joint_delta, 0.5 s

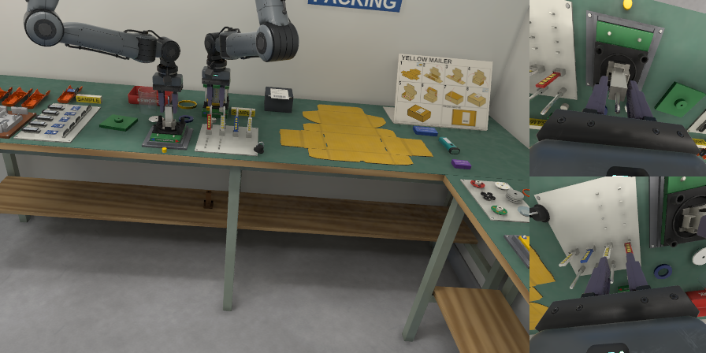R joints -30 18 -24 115 -11 -80 40, 197 -157 936, 0 0 -100, 0 100 0, 30. L joints -10 16 -61 100 10 -82 53, 169 6 909, 0 0 -100, 0 100 0, 34. Torso joints 689. Base. Camera -1240 -282 1501, 86 -5 -51, 0 -100 9

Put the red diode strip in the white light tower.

R540519427463534515535500 L502522497582504436494500
